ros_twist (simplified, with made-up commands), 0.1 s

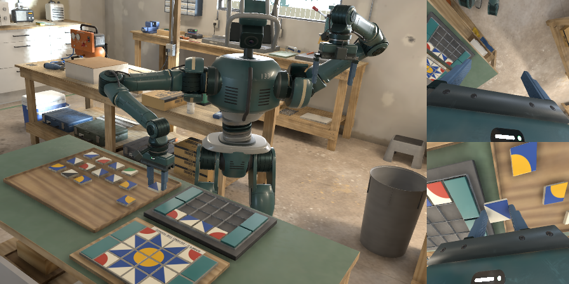R 390 -323 68, -1 1 -100, -57 -82 0, 47. L 349 242 458, 1 0 -100, 0 100 0, 110. Base. Camera 1681 -238 750, -93 7 -37, 5 100 7

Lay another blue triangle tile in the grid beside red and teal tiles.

right_twist: {linear: {x: 0.165, y: 0.211, z: 0.006}, angular: {x: -0.01, y: 0.00, z: -0.03}}
right_gripper: {position: 0.030}
left_twist: {linear: {x: 0.000, y: 0.000, z: 0.000}, angular: {x: 0.00, y: 0.00, z: 0.00}}
left_gripper: {position: 0.110}
cmd_vel: {linear: {x: 0.000, y: 0.000}, angular: {z: 0.00}}
